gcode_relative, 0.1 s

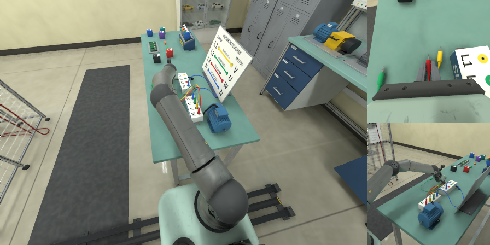R 870 45 16, 64 -3 -76, -5 -100 0, 11. Camera 5 134 653, 58 -13 -80, -22 -98 0

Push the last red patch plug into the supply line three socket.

G91 G1 X0.0 Y0.0 Z10.0 A0.0 B0.0 C0.0 S0.4
